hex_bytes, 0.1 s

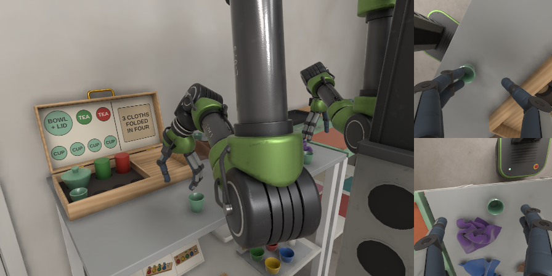R 426 318 974, 0 100 0, -79 0 -62, 126, tips 0 -75 146, 12 74 147, -12 74 147. L -79 345 651, -1 100 1, -92 -1 39, 65, tips 0 42 146, 12 -41 147, -12 -41 147. Base. Camera 1290, 0 32 95, 100 1 0

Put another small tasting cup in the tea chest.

8008008008008008000008008008008008008008008008007EF7D88018008008007A5800800800800800800800800800800800800
